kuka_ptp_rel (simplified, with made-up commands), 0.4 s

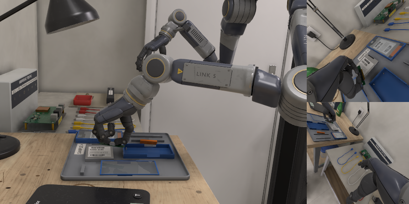R joints 91 34 -57 120 60 -101 -25, 366 -330 1084, 0 1 -100, 91 42 0, 96, tips 15 -12 123, 21 106 124, 4 106 125, -13 107 122, -28 104 102. L joints 53 47 -84 86 39 -55 16, 549 178 941, -1 -4 -100, -96 29 0, 3, tips 18 -34 106, 19 -58 108, 6 -45 63, -10 -42 56, -22 -42 51. Torso joints 711. Base. Camera 578 915 1224, -17 -96 -22, -99 16 6

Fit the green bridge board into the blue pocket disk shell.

L: PTP_REL {A1 -0.92, A2 4.76, A3 -1.16, A4 -5.98, A5 26.10, A6 1.45, A7 -35.36}
L: GRIP(0.0)
